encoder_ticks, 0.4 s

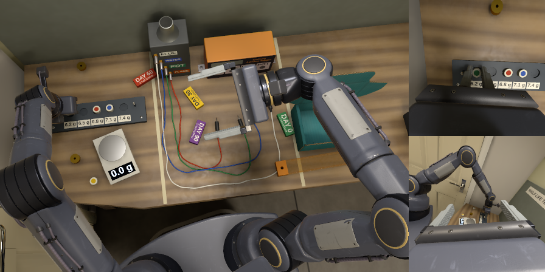R joints -9 -3 -15 111 61 80 47, 365 -97 1231, 11 98 -17, 91 -3 42, 110. L joints -11 46 -25 82 6 37 155, 608 241 881, 27 -7 -96, -24 -97 0, 21. Torso joints 501. Base. Camera 109 -14 1965, 26 -9 -96, -32 -95 0
1947,2012,1880,3306,2743,2958,2586,110,1924,2574,1768,2982,2113,2469,3814,21,501,0,0,2048

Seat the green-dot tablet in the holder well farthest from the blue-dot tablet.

1947,2012,1880,3306,2743,2958,2586,110,1927,2581,1771,2985,2115,2458,3811,18,501,0,0,2048
